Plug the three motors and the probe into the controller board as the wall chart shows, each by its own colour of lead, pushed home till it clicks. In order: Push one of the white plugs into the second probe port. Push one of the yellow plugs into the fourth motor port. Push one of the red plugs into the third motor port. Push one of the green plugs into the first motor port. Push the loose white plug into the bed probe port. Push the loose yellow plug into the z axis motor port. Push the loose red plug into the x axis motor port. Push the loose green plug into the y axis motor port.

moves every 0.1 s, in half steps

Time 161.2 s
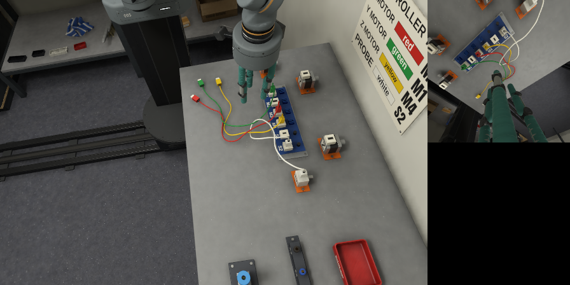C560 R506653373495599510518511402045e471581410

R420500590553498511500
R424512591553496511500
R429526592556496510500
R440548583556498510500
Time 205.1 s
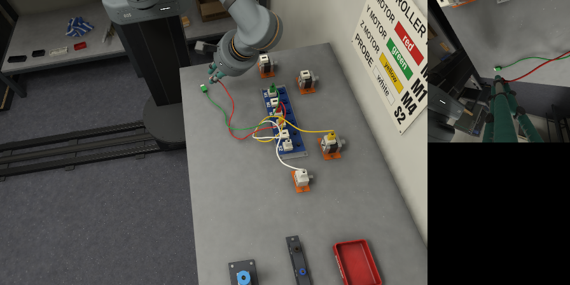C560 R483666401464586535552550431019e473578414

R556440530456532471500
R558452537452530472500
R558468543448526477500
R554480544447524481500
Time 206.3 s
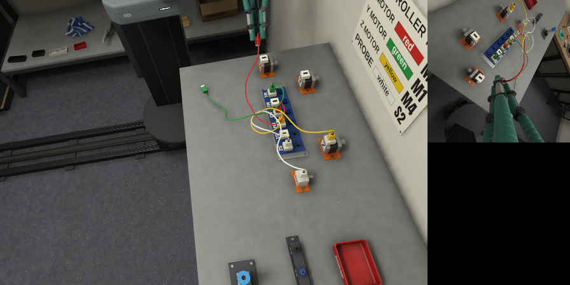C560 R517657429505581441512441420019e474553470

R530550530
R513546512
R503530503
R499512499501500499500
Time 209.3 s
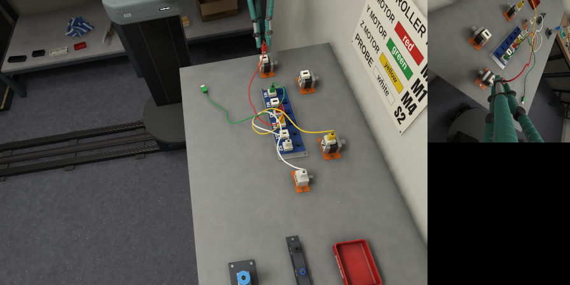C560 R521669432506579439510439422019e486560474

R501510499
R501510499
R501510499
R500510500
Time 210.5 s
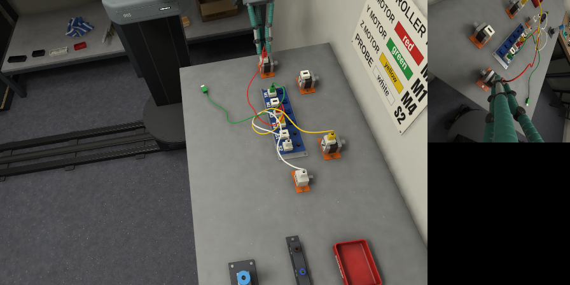C560 R522675432507578438510438422019e491564474

R499520499
R500520497
R499520499
hold
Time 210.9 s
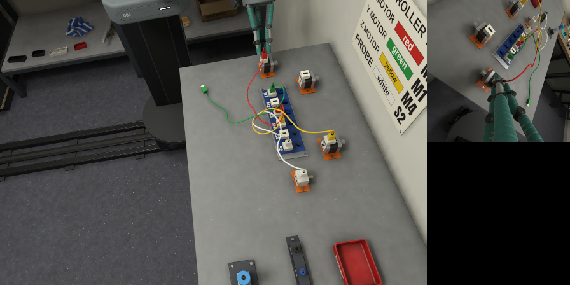C560 R522676432507578437509437423019e492566475

R503502497501500501500
R501502499
hold
hold
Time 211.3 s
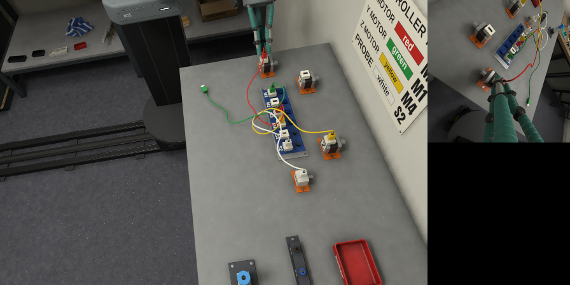C560 R522676432507578438510437423019e492565475

hold
R501502499501500501500
hold
hold
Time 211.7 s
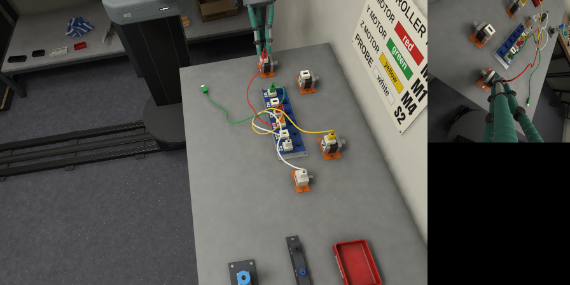C560 R522676432506578438510438422019e492565474

hold
hold
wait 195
R499502499503500500500
R497500500
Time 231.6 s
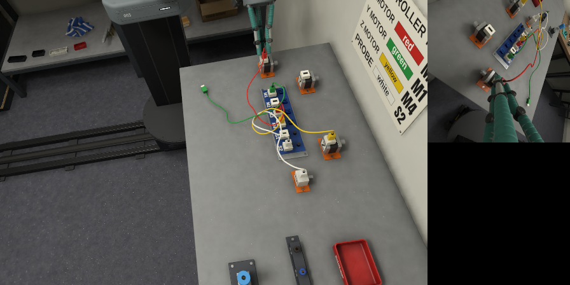C560 R522676432506579438510438422019e491565474

R499498501
R499498501500500500510
R499498501500500500509
hold
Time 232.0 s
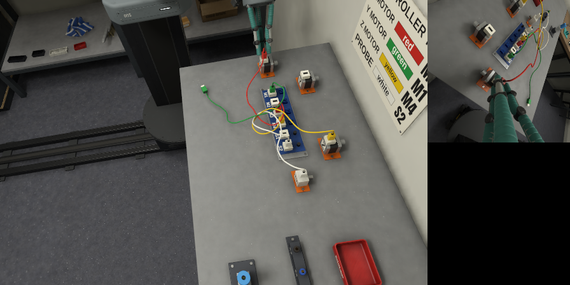C560 R521676432507579439510439422023e491565474

hold
hold
hold
R499482513
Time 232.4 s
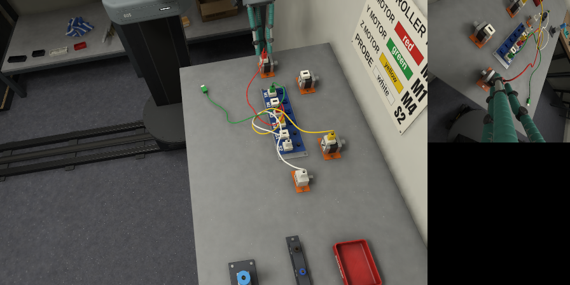C560 R521675432506579439510439422028e491564474

R497462527
R496436537501500501500
R490416534506500503517
R474414511523500508500
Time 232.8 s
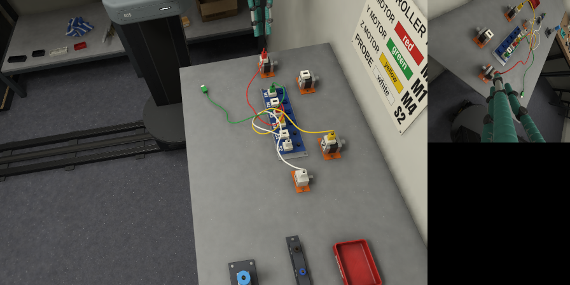C560 R520660440506582442511442419030e481556477

R454422479540498512500
R440448447550494513500
R432474429554494515500
R430488419556494516500
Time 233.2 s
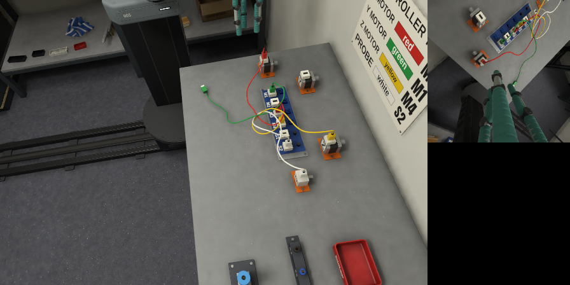C560 R506650428499597476519476405045e459549461

R433494416557494515500
R431496415556494513500
R431496415556492513500
R430500417556492513500
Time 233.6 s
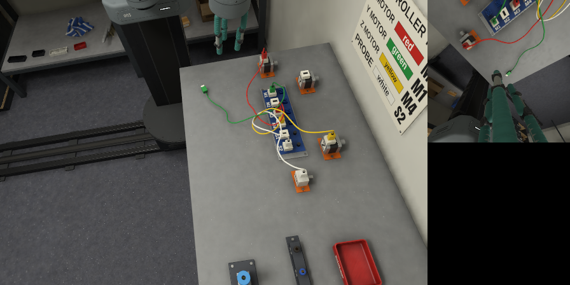C560 R491649410489598518524520405045e457555436

R430508419554494512500
R429528432554494515500
R430550449554492515500
R443576480554492515500
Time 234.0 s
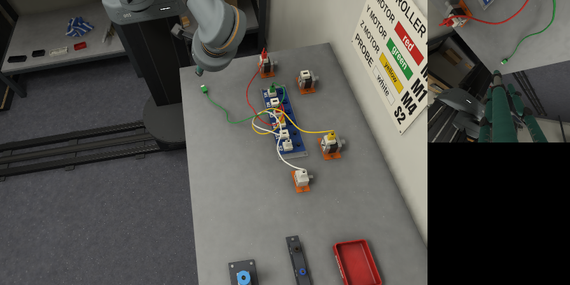C560 R476656397479581555525559423045e461576407

R459592509552494515500
R474594528540494512500
R482586535527496509500
R486564530514498505500
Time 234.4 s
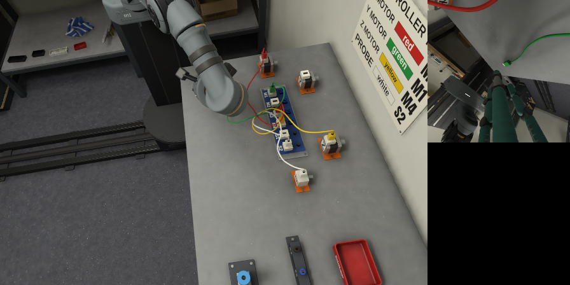C560 R471675403472560575522580444045e465603394

R491542519
R496520507
hold
R501500499
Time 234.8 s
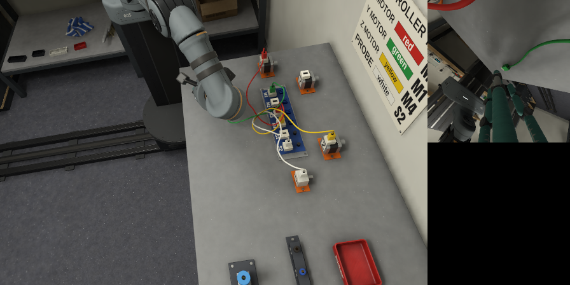C560 R470679405471560575521580444045e465606394

hold
R500502500499498499484
R503514500
R506528503500498500500
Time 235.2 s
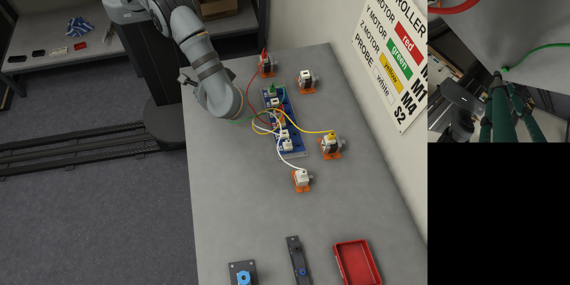C560 R471681405471560574522580444038e465606394

R506538505501496501500
R506542508
R502534510
R498522509497500500495
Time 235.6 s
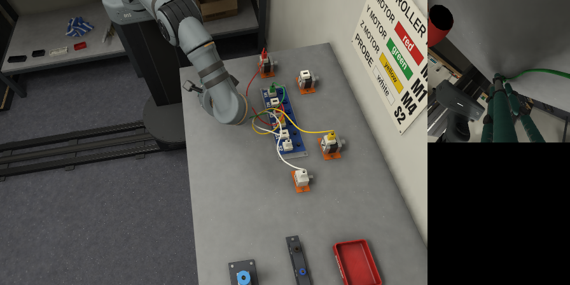C560 R471689407469560574523580445028e468613394

R496512504
R500506500499500499500
hold
hold
R500502497500500500483
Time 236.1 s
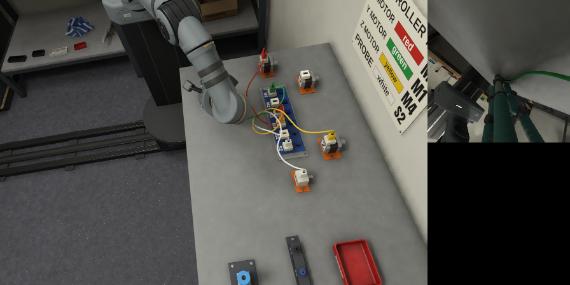C560 R471690408469560574523580444024e468613394

hold
hold
hold
R500500500
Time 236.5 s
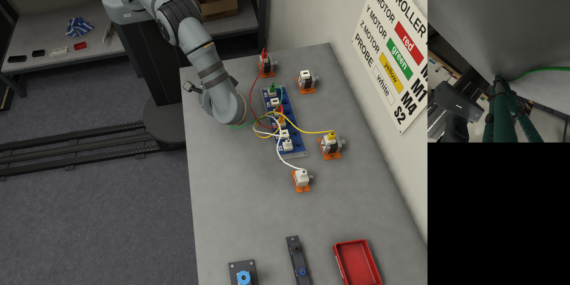C560 R471690407469560574523580444019e468613394

hold
hold
hold
hold
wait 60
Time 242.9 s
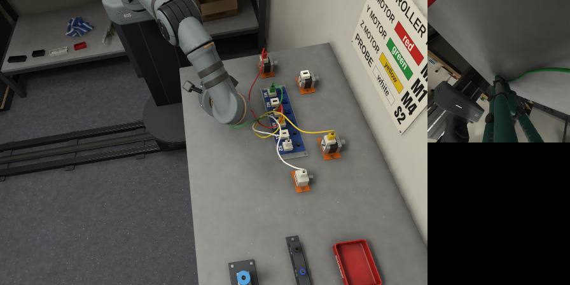C560 R471690407469560574523580444019e468613394

R508480497
R519456491499500499500
R536432487489500498500
R549416485477502495500
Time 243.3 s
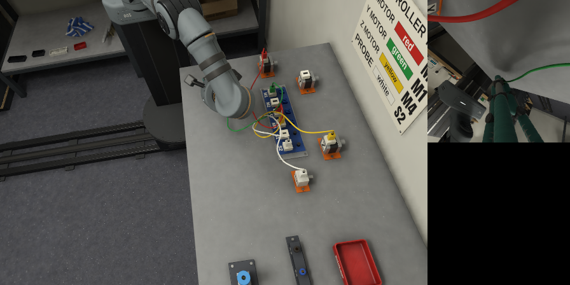C560 R475681405470563571524577441019e469607396

R556410486463506490500
R558410488450508487500
R560412488444508484500
R566416490444508484500
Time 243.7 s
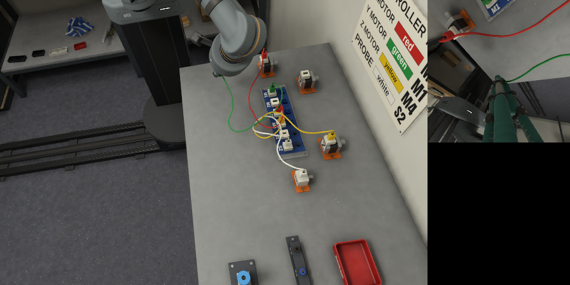C560 R488662402480587546526550417019e467577410

R582430497444508484500
R592450503444508487500
R601470511444508487500
R605488518443508485500
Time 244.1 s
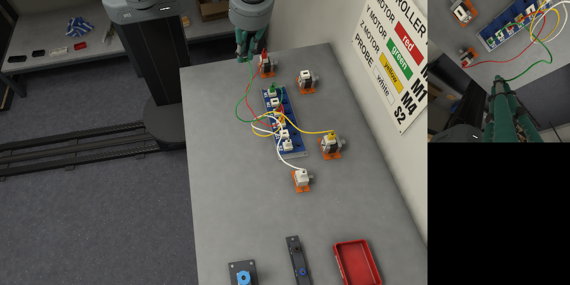C560 R507650402491599506524508403019e468562431

R610498522441508484500
R610504522441508484500
R607506522444508484500
R606508521447506484500
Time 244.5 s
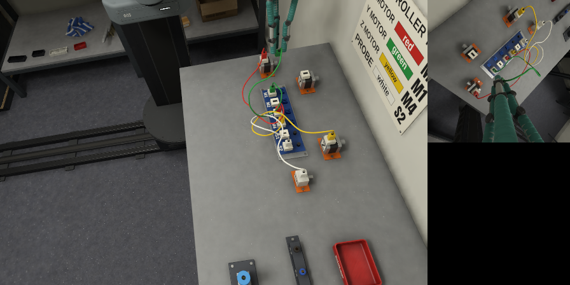C560 R531650407501594465516465408019e478560449

R597518519453506486500
R583532516461504489500
R560554512477502492500
R536568506490500496500
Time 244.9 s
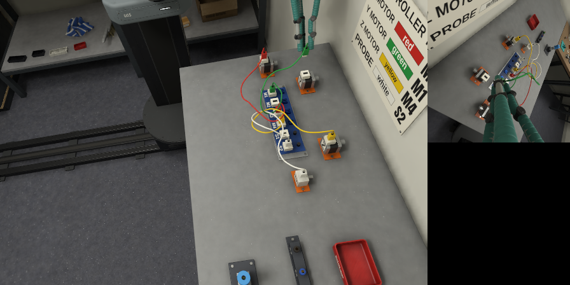C560 R549657412506581441510441420019e494569460

R515564498496500499500
R503550497
R499526499
hold
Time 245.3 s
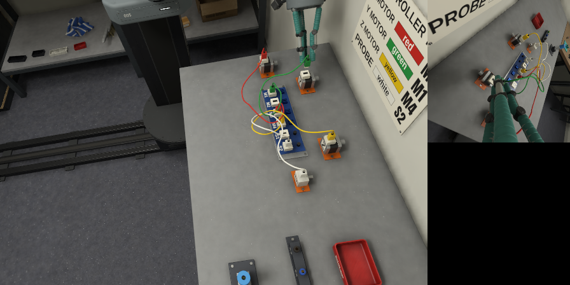C560 R552668412507579439509439421019e499575460

hold
hold
R499502499
hold
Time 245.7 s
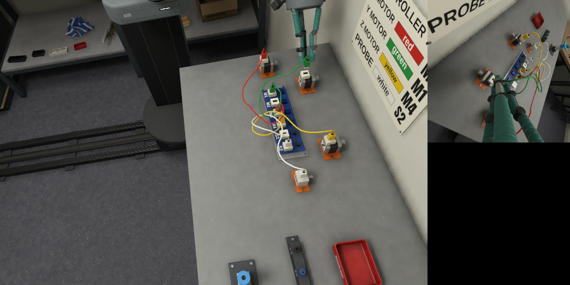C560 R551668412507579440509439421019e499575460

hold
hold
hold
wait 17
R501504499
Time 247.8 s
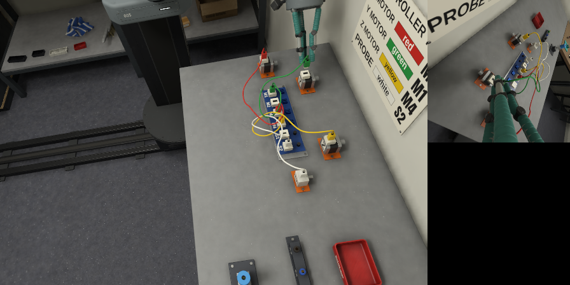C560 R551668412507579440510439421019e499575460

R501506499
R500508500
R500510500
R500510500499498499500
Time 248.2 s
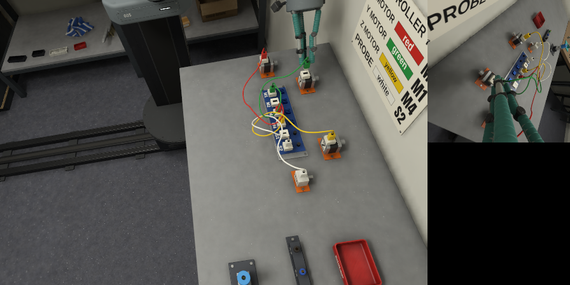C560 R552670411507579440510439421019e499576460

R501510499
R500508500
R500508500
R500510500
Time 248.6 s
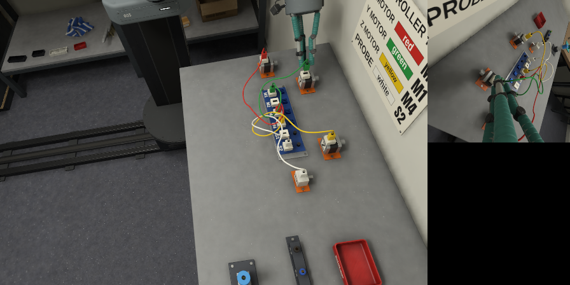C560 R552672411508579439510439422019e500577460

R500510500
R501508501
R501508501
R500510500
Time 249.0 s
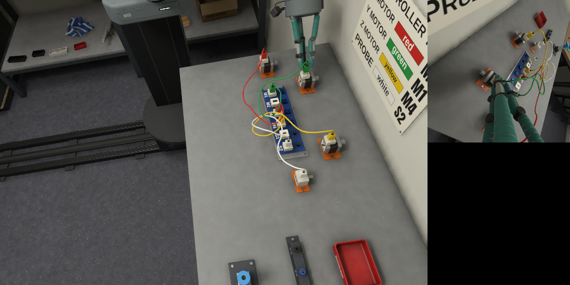C560 R552674411508579439510439422019e501578460

R500512500
R500514500
R499516499
R499518499501500501500
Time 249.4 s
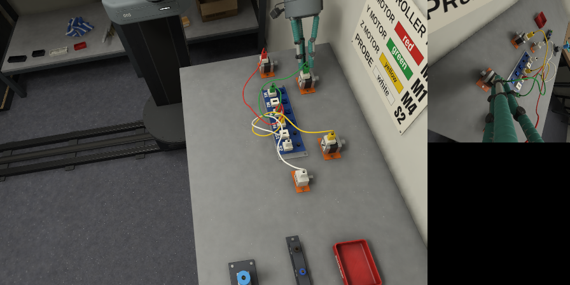C560 R552674411508578438509438422019e501579460

R499520499
R499522499
R499518499
R499520499
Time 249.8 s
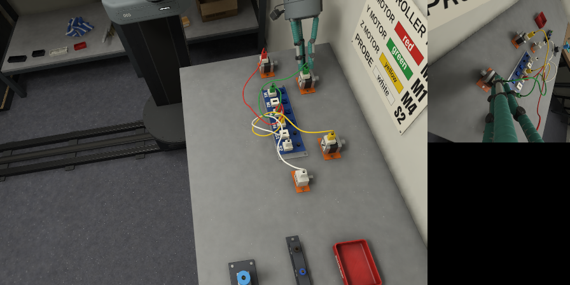C560 R552676411508578438510437423019e502580460

hold
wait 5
R499514499
R499508499
R499504501
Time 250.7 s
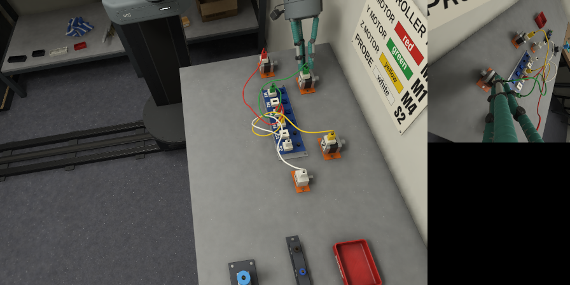C560 R552675411508578438510438423019e501580460

R499500501503500503510
R499498501501500501509
hold
R500500500
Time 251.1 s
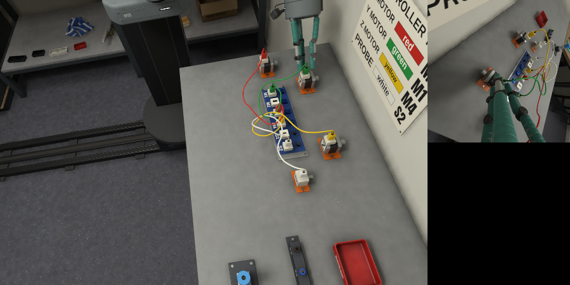C560 R552675412508579439510438422028e501579460

hold
hold
hold
hold
R498484511
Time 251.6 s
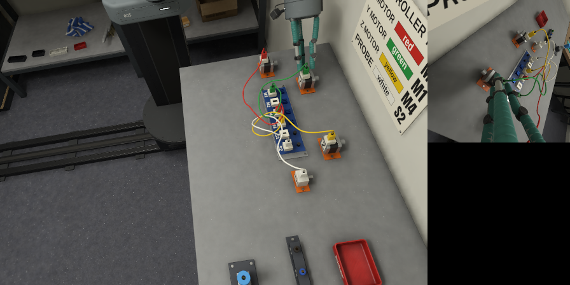C560 R552675411508579439510438422028e501579460

R497466524
R496444534
R492428539500500500532
R486414539
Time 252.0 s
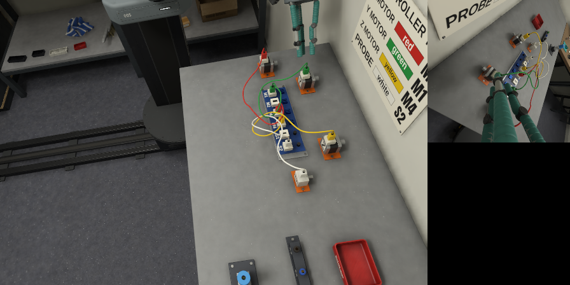C560 R551664418508579439510438422028e497572464

R478410539
R465424538500502503500
R456446536
R459466527
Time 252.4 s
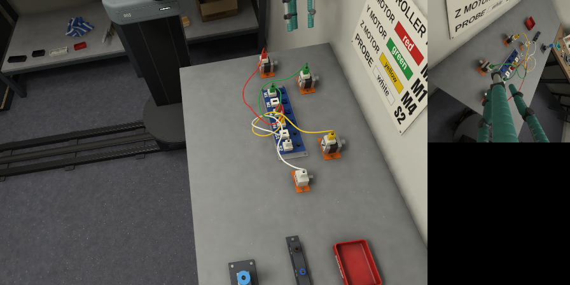C560 R544647427508579439510439422057e486561469

R468480517
R482492508
hold
hold
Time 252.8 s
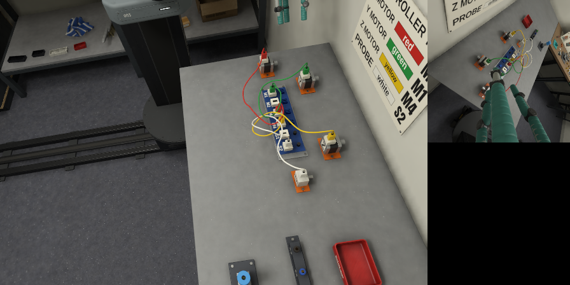C560 R540645429507579439510439422060e482559470

hold
hold
hold
hold
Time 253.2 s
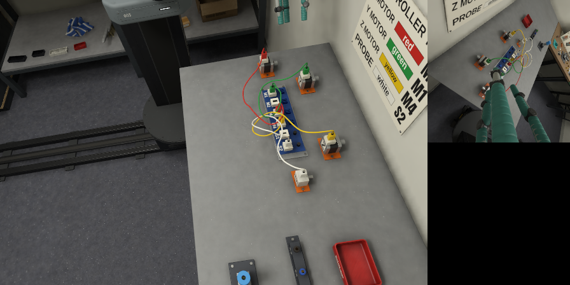C560 R540645429507579439510439422060e483559470

hold
hold
hold
hold
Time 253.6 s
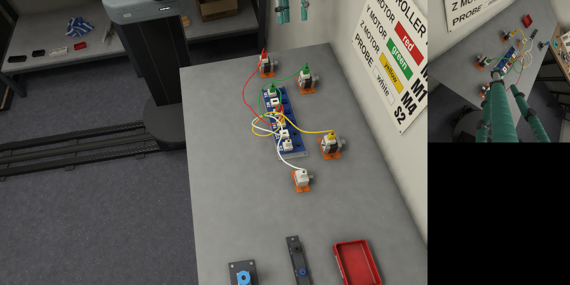C560 R540645429507579439510439422060e483559470

done
